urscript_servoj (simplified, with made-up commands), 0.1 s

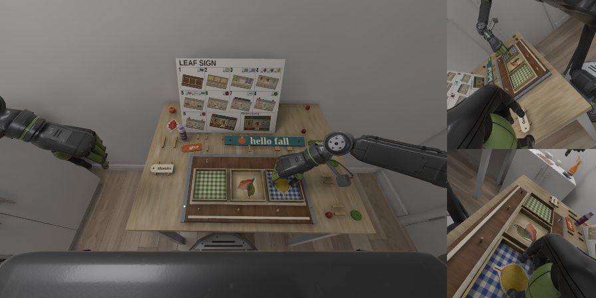R joints 65 68 -93 112 108 -49 -59, 327 -210 845, -10 0 -99, 0 100 0, 29, tips 15 16 124, 15 78 125, 7 43 74, -10 40 66, -22 39 59. L joints 30 94 -36 112 127 -73 -78, 316 352 996, 0 0 -100, 1 100 0, 19, tips 15 -23 124, 15 -70 125, 6 -44 75, -10 -40 66, -21 -39 60. Torso joints 450. Base. Head 0 56. Camera 93 1 1407, 56 0 -83, 0 -100 0
right: servoj([1.1317, 1.1786, -1.6300, 1.9516, 1.8777, -0.8616, -1.0381])
right: rq_move(178)
right: set_thumb([0.015, 0.016, 0.124])
right: set_index([0.015, 0.078, 0.125])
right: set_middle([0.007, 0.043, 0.074])
right: set_ring([-0.010, 0.040, 0.066])
right: set_little([-0.022, 0.039, 0.059])
left: servoj([0.5289, 1.6323, -0.6250, 1.9515, 2.2222, -1.2822, -1.3645])
left: rq_move(205)
left: set_thumb([0.015, -0.023, 0.124])
left: set_index([0.015, -0.070, 0.125])
left: set_middle([0.006, -0.044, 0.075])
left: set_ring([-0.010, -0.040, 0.066])
left: set_little([-0.021, -0.039, 0.060])
set_torso([0.450])
set_base([0.000, 0.000, 0.0000])
set_head([-0.0001, 0.9759])

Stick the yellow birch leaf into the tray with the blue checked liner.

right: servoj([1.1130, 1.2042, -1.6248, 1.9762, 1.8658, -0.8168, -1.0678])
right: rq_move(167)
right: set_thumb([0.015, 0.012, 0.124])
right: set_index([0.015, 0.081, 0.125])
right: set_ring([-0.010, 0.041, 0.066])
right: set_little([-0.021, 0.039, 0.059])
left: servoj([0.5288, 1.6336, -0.6253, 1.9526, 2.2228, -1.2812, -1.3648])
left: rq_move(204)
left: set_index([0.014, -0.070, 0.125])
left: set_ring([-0.010, -0.040, 0.067])
set_base([0.000, 0.000, 0.0001])
set_head([0.0020, 0.9768])
